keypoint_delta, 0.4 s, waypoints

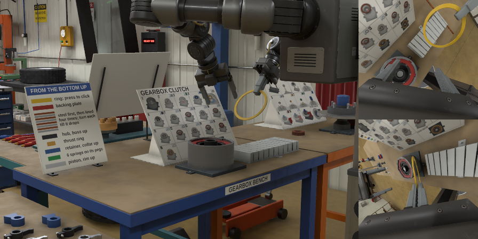R 298 195 1913, -45 77 -45, 55 64 54, 2. L 148 203 1770, 36 87 35, 91 -25 -32, 90. Camera 1268, 0 16 99, 100 0 0

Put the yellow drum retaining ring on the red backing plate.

R438534441473450474463451464 L499500500500500500500501499
